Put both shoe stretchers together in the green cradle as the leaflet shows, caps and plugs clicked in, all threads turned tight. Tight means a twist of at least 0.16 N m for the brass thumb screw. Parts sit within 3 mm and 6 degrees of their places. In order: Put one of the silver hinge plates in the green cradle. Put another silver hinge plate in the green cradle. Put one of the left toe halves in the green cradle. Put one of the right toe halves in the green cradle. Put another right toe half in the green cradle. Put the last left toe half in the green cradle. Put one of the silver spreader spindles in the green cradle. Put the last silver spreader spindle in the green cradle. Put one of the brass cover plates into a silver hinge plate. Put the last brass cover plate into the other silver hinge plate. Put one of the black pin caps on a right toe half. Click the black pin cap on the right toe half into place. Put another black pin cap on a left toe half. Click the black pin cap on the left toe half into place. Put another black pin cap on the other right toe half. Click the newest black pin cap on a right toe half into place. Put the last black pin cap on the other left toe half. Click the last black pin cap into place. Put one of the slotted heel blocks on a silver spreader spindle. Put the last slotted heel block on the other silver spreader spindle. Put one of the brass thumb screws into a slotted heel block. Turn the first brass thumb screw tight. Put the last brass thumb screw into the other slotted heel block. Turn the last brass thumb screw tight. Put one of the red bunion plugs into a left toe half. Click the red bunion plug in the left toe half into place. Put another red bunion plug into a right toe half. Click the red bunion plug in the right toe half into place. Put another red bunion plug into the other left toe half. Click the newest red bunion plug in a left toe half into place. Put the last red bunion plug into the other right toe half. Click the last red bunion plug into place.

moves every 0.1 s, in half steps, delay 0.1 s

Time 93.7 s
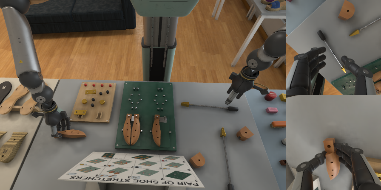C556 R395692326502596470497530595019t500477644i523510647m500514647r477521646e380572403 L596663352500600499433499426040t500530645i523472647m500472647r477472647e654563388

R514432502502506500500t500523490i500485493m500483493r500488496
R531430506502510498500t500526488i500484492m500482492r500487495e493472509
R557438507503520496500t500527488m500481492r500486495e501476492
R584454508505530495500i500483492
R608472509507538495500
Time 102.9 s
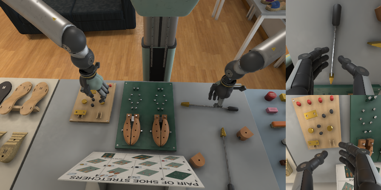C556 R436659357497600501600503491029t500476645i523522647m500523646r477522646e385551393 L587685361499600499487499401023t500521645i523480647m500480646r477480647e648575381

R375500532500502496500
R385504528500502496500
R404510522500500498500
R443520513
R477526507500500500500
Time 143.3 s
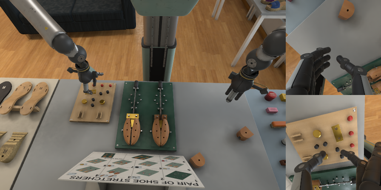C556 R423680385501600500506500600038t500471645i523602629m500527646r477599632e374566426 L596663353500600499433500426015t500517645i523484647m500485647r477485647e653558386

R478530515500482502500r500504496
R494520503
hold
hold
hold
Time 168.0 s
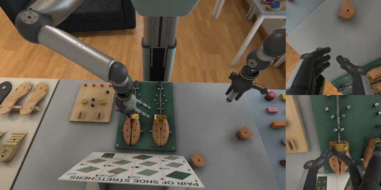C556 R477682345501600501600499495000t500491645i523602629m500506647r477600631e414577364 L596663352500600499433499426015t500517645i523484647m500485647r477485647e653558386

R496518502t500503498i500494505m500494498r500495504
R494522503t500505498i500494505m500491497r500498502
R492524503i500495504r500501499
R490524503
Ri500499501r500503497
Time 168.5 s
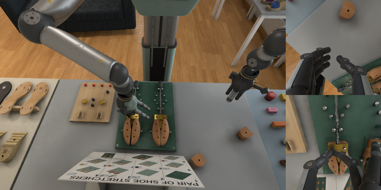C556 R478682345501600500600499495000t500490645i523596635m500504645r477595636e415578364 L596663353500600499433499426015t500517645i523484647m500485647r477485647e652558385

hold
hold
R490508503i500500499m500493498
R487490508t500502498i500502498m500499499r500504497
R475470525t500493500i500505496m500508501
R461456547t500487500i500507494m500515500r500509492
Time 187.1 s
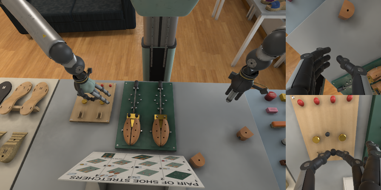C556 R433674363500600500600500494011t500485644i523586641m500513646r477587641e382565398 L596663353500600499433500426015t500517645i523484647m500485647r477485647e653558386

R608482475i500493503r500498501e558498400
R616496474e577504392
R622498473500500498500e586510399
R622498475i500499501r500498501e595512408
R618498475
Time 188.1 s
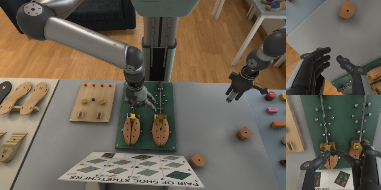C556 R495671348500600501600500494011t500485644i523578645m500513646r477583643e432569355 L596663352500600499433500426015t500517645i523484647m500485647r477485647e653558386

R590518481e590518479
R559528489e567520488
R526528495e536518496
R504522500e510516501
hold
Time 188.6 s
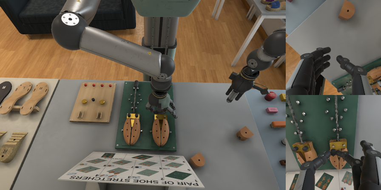C556 R512677343500600501600500494011t500485644i523578645m500513646r477583643e447574351 L596663352500600499433499426015t500517645i523484647m500485647r477485647e653558386

hold
hold
hold
hold
hold
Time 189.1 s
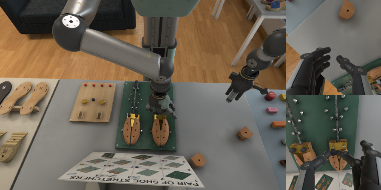C556 R512677343500600501600500494011t500485644i523578645m500513646r477583643e447574351 L596663352500600499433499426015t500517645i523484647m500485647r477485647e653558386

hold
hold
hold
R496510502
R496520502
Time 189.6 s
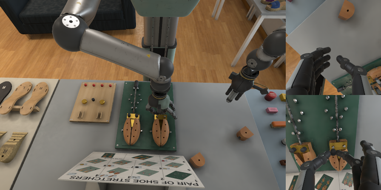C556 R512678343500600500600500494011t500485644i523578645m500513646r477583643e446574352 L596663352500600499433499426015t500517645i523484647m500485647r477485647e653558386

R496522502
R498518500500500500500
R498510502
R498502502
hold
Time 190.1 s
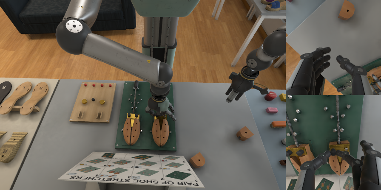C556 R512683343500600501600500494011t500485644i523578645m500513646r477583643e447577352 L596663352500600499433499426015t500517645i523484647m500485647r477485647e653558386

hold
hold
R498506502
R498510502
R498508502
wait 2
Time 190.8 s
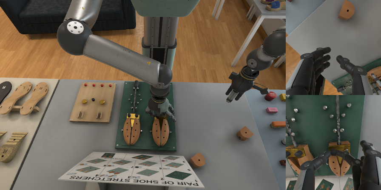C556 R512684343500600501600500494011t500485644i523578645m500513646r477583643e447578352 L596663352500600499433499426015t500517645i523484647m500485647r477485647e653558386

R498498502
hold
hold
R498500502t500504499m500494498
Rt500501500m500499500
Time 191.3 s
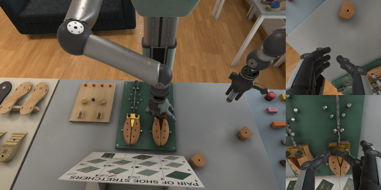C556 R512684343500600501600500494011t500484644i523578645m500513646r477583643e448578352 L596663352500600499433499426015t500517645i523484647m500485647r477485647e653558386

R498500502t500499500m500501500
hold
Rt500499500m500501500
Rt500499500
R498492502t500497500m500503500
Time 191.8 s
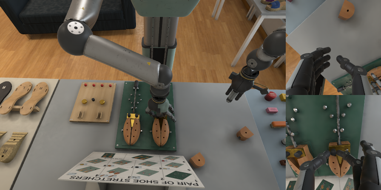C556 R512685343500600501600500494015t500483645i523578645m500515646r477583643e448578352 L596663352500600499433499426015t500517645i523484647m500485647r477485647e653558386

R498484502
R498480502i500506497r500505497
R498482502t500498500i500514492m500502500r500511493
R498488502i500514492r500515490
Ri500513492r500511492
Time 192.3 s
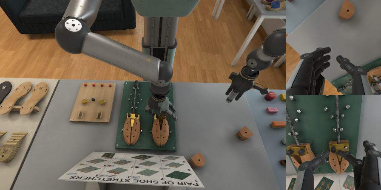C556 R512681343500600501600500494021t500480645i523588640m500519646r477593637e447576352 L596663352500600499433499426015t500517645i523484647m500485647r477485647e653558386

Ri500512492r500508493
Ri500510492r500506495
Ri500507494
hold
Ri500504496
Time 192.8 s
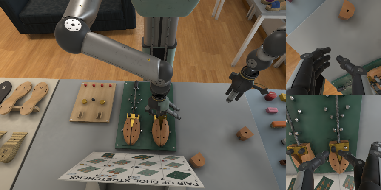C556 R512681343500600501600500494022t500479645i523599633m500519646r477602629e447576352 L596663352500600499433499426015t500517645i523484647m500485647r477485647e653558386

Ri500504496
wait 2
Rt500503500m500497500
R498500502500498500500t500505500m500495500
hold
Rt500505500m500495500
R498498502500502500500t500505500m500495500
Rt500505500m500495500
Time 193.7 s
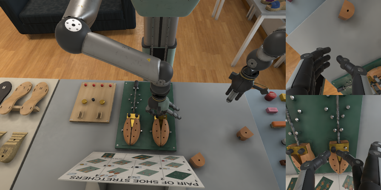C556 R512681343500600501600500495010t500485645i523599633m500513647r477602629e447576352 L596663352500600499433499426015t500517645i523484647m500485647r477485647e653558386

Rt500505500m500495500
Rt500505500m500495500
R499504504t500505500m500495500
R498510502t500505500m500495500
R498514502t500503499i500504497m500494498
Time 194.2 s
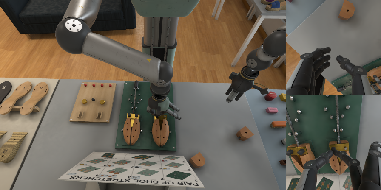C556 R512682343500600501600500495000t500491645i523599633m500507647r477602629e447577352 L596663352500600499433499426015t500517645i523484647m500485647r477485647e653558386

R496516502t500505497i500502498m500492496r500498501
R494520501i500501499r500498502
R494524501t500505498r500498502
Ri500497503r500496503
Rr500498501
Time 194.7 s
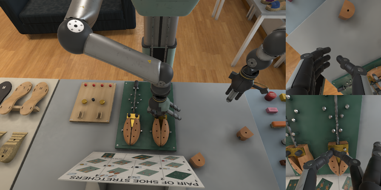C556 R513683343501600500600499495000t500490644i523600632m500506645r477600632e448578352 L596663353500600499433499426015t500517645i523484647m500485647r477485647e652558385

hold
Ri500500499r500499501
R492518501i500501499
R492506501t500501499i500503498m500498499r500500501
R488488503500498500500t500493500i500504497m500507501r500503498
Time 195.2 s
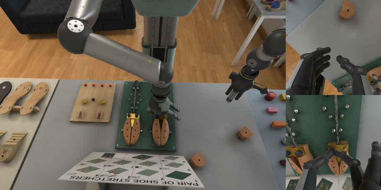C556 R513683343500600501600500495000t500491644i523599632m500507645r477598633e448578352 L596663353500600499433499426015t500517645i523484647m500485647r477485647e652558385

R469468510500490500500t500487500i500503497m500513501r500505496
R448454519500480500500t500487501i500502498m500513501
R417466532500466500500i500502498e427458511
R392486540500454500500i500504496
R382498541500450500500
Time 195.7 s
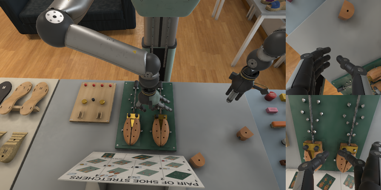C556 R495675349500600501598499520024t500478645i523600632m500520646r477601630e430570355 L596663353500600499433499426015t500517645i523484647m500485647r477485647e653558386

R382500539500450500500
R384500538500452500500
R386500540500452500500e401480563
R384500540500452500500e406478572
R384500542500452502500
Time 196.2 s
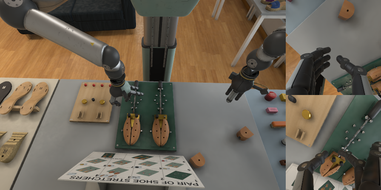C556 R464676360501600501579499562025t500477645i523600631m500520646r477601630e402564372 L596663352500600499433499426015t500517645i523484647m500485647r477485647e653558386

R384500542500450502500e406500600
R386500540500450500500e411506616
R384502540500452500500e425508624
R388506540500454500500e440508622
R413526533500462502500
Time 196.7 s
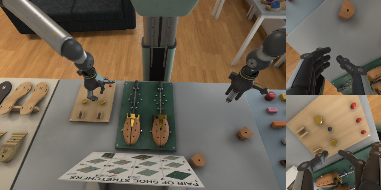C556 R433676371502600501543499590025t500477645i523600631m500520646r477601630e379565405 L596663353500600499433500426015t500517645i523484647m500485647r477485647e653558386

R442546521500474502500
R471546510500486502500e497520512
R490534503e502522502
R500518502
hold
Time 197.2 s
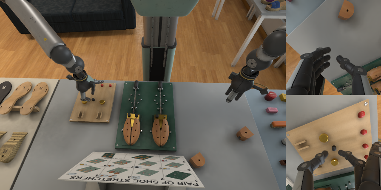C556 R425686374501600501531499595025t500477645i523600631m500520646r477601630e378569410 L596663352500600499433500426015t500517645i523484647m500485647r477485647e652558385

hold
hold
R500500502
hold
hold
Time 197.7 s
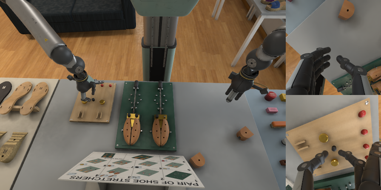C556 R425686374501600501531499595025t500477645i523600631m500520646r477601630e378569410 L596663352500600499433500426015t500517645i523484647m500485647r477485647e653558385

hold
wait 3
R502498502
hold
hold
hold
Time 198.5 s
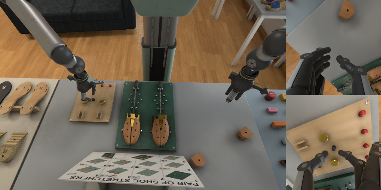C556 R425686374501600501531499595025t500477645i523600631m500520646r477601630e378569410 L596663352500600499433500426015t500517645i523484647m500485647r477485647e653558386

R502512504
R505526505500500498500
R502532504
R500526502
R500516502
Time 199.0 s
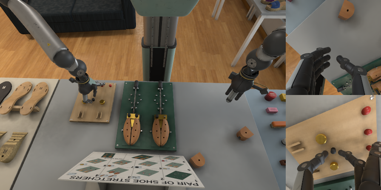C556 R425692374501600501531499595025t500477645i523600631m500520646r477601630e379572408 L596663352500600499433500426015t500517645i523484647m500485647r477485647e653558386

hold
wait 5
Rt500503500i500502498m500497500
Rt500505500m500496500
Rm500496500
Rt500505500i500503497m500496500
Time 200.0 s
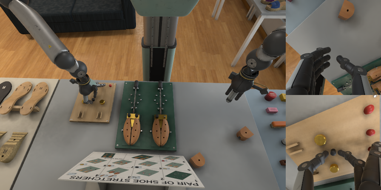C556 R425693374501600501531499595020t500480645i523599632m500518646r477601630e379572408 L596663352500600499433500426015t500517645i523484647m500485647r477485647e653558386

Rt500505500m500496500
Rt500505500m500496500
Rt500505500m500496500
Rt500502499i500503497m500496499r500501499
Rt500505497i500501499m500491496r500499501
Rt500508496i500497502m500487494r500495504
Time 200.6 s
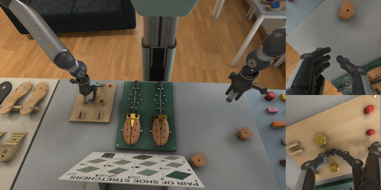C556 R425693374501600501531499595013t500484645i523598633m500515647r477601630e379572408 L596663352500600499433500426015t500517645i523484647m500485647r477485647e653558386

R500490502i500495504r500492506
R500472502t500508497i500495504r500493506
R502456500i500497502r500493505
R506442501i500498502r500493504
R516434498500506500500i500498501r500493504
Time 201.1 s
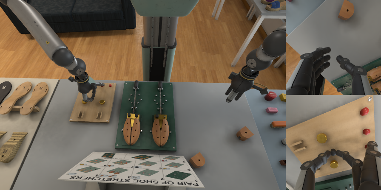C556 R426686374501600501531499595011t500485644i523591639m500513646r477592638e377569411 L596663352500600499433500426015t500517645i523484647m500485647r477485647e653558386

R531430492500512500500i500498501r500493504
R554440483500522500500r500493504e518484451
R585456473500532500500r500493504
R607476467502540502500
R620490463502546500500
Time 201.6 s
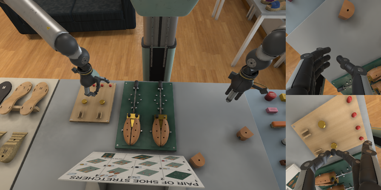C556 R440671370501600500550499587011t500485644i523584643m500513646r477581644e383566395 L596663353500600499433500426015t500517645i523484647m500485647r477485647e653558385

R626496462500548500500
R627498464500548500500e599514385
R629498464500550500500e610512394
R627498464500550498500e616504409
R623498465500550498500e619494423
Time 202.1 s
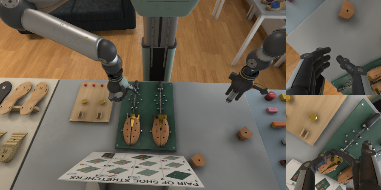C556 R474671358500600501583499556011t500485644i523584643m500513646r477580645e411570365 L596663352500600499433500426015t500517645i523484647m500485647r477485647e653558386

R624496462500550500500e621498435
R623498465500548500500e624488446
R621498465500548498500e624494461
R613502466500546498500e614508474
R601516471500540498500e601524486
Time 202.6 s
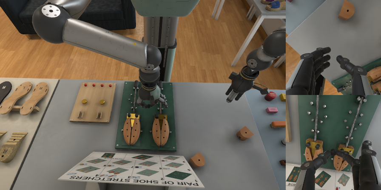C556 R509670347500600501599500513011t500485644i523584643m500513646r477580645e445569351 L596663352500600499433499426015t500517645i523484647m500485647r477485647e653558386

R568524480498528500500e572530495
R533530490498514498500
R506526499500504498500
R496512502
hold
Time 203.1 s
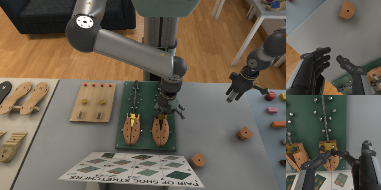C556 R522677343500600502600500495011t500485644i523584643m500513646r477580645e455575351 L596663352500600499433499426015t500517645i523484647m500485647r477485647e653558386

hold
hold
hold
hold
hold
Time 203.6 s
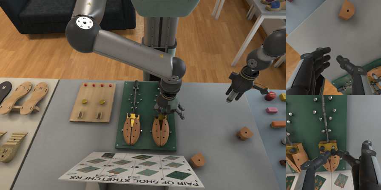C556 R522678343501600501600499495011t500485644i523584643m500513646r477580645e455575351 L596663352500600499433499426015t500517645i523484647m500485647r477485647e653558386

hold
hold
hold
R496498502
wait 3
R498508502
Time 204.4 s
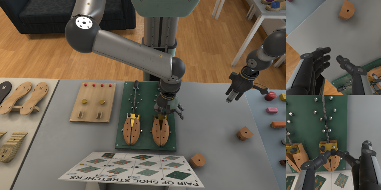C556 R521678343501600501600499495011t500485644i523584643m500513646r477580645e455575351 L596663352500600499433499426015t500517645i523484647m500485647r477485647e653558386

R498518502
R498522502
R498518502
R498510502
hold
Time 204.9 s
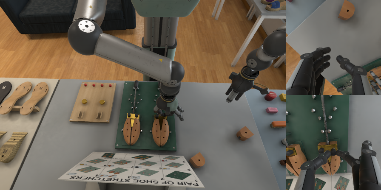C556 R521682343501600501600500495011t500485644i523584643m500513646r477580645e456578351 L596663352500600499433499426015t500517645i523484647m500485647r477485647e653558386

hold
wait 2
R498506502
R499512504
R499508504
R498502502
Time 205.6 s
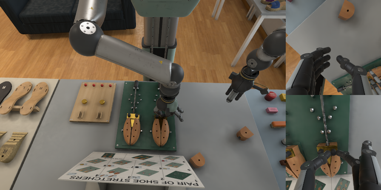C556 R521684343501600501600499495011t500485644i523584643m500513646r477580645e456579351 L596663352500600499433499426015t500517645i523484647m500485647r477485647e653558386

hold
hold
hold
R496500502t500504499i500503499m500494498
Rt500499500i500501500m500499500
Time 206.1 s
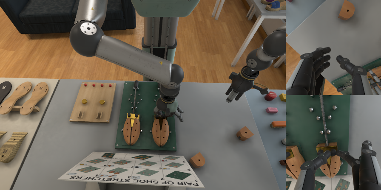C556 R521684343501600501600499495011t500485645i523584643m500513646r477580645e456579351 L596663352500600499433499426015t500517645i523484647m500485647r477485647e653558386

R498500502m500501500
Rt500499500i500498501
Rt500499500m500501500
Rt500498500i500499501r500501499
R498490502t500496500i500504498m500503500r500504498
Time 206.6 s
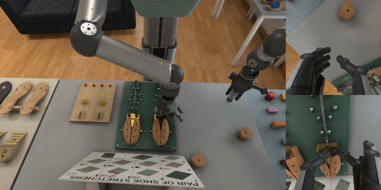C556 R521685343501600501600499495015t500483645i523583643m500516646r477580645e456579351 L596663352500600499433499426015t500517645i523484647m500485647r477485647e653558386

R498482502
R498480502i500508495r500509495
R498482502i500507495m500502500r500513492
Ri500511492r500513491
Ri500508494r500512491
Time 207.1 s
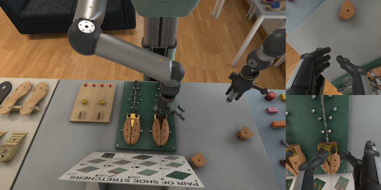C556 R521681343501600501600499495021t500479645i523590639m500519646r477591638e455577351 L596663352500600499433499426015t500517645i523484647m500485647r477485647e653558386

Rr500509493
Ri500504496
Ri500504496r500503497
Ri500505495
Ri500505496r500501499
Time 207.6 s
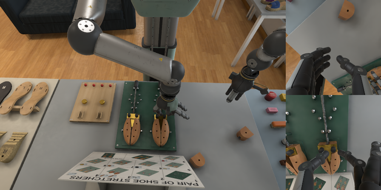C556 R521681343501600501600499495022t500479645i523599632m500519646r477601630e455577351 L596663352500600499433499426015t500517645i523484647m500485647r477485647e653558386

Rr500504496
Rr500504496
hold
Rt500502500m500499500r500502498
Rt500505500m500495500
hold
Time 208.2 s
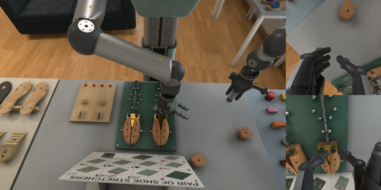C556 R521681343501600501600499495021t500480645i523603629m500519646r477599632e455577351 L596663352500600499433499426015t500517645i523484647m500485647r477485647e653558386

R498498502498500500500t500505500m500495500
Rt500505500m500495500
Rt500505500m500495500
Rt500505500m500495500
Rt500505500m500495500
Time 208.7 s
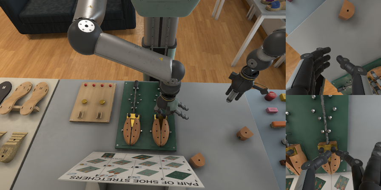C556 R521681343500600501600500495006t500487645i523603629m500511647r477599632e456577351 L596663352500600499433499426015t500517645i523484647m500485647r477485647e653558386

R498500502t500505500m500495500
R498504502t500505500m500495500
R498510502t500503499m500495498
R498514502t500512494i500497502m500481490r500501499
R496516502t500512494i500495504r500499501
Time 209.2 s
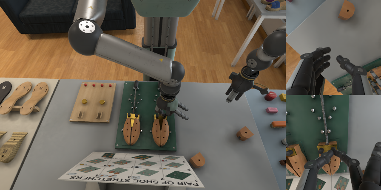C556 R522682343501600500600499495000t500492645i523603629m500506646r477599632e456578351 L596663353500600499433499426015t500517645i523484647m500485647r477485647e653558386

R494520503t500508497m500488495
R492522503t500506498i500495504m500492497
R492524501
R492522501502500502500i500498502
R492522503
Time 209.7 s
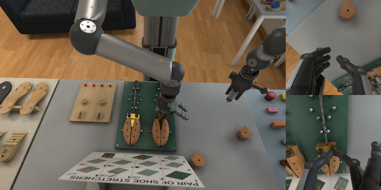C556 R522683343501600500600499495000t500491645i523596635m500506645r477598633e456578351 L596663353500600499433499426015t500517645i523484647m500485647r477485647e652558385

hold
Ri500501499r500501499 Lm500499500r500499500
Lt500508503i500488503m500492502r500487503
Lt500524506i500464505m500473505r500457504
Ri500499500 Lt500542504i500439497m500454502r500432493
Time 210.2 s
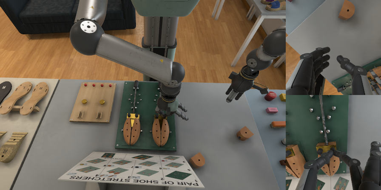C556 R522683343501600501600499495000t500491645i523597634m500506645r477597634e456578351 L596663353500600499433499426030t500524648i523472650m500476650r477470651e652558385

Lt500549498i500432484m500451497r500431482
Li500451482m500465495r500459484
Lr500482490
Lt500513496i500487491r500489491
Li500492493m500498499r500491492
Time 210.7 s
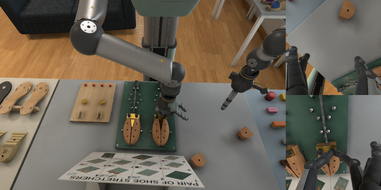C556 R522683343501600501600499495000t500491645i523595634m500506645r477597634e456578351 L596663353500600499433499426126t500571646i523403634m500427647r477404635e652558385

Lr500493494
R492520503i500501500r500503497 L498500498500498500500t500500499m500501499
R492504503t500501499i500502499m500498500r500504497 L503502492500488500500t500495500m500505500
R492484503t500491500i500505497m500508501e500486498 L512508480500476500500t500492500m500508500
R492456503t500484500i500506495m500515501e493468495 L524514465500458500500t500490500m500510500
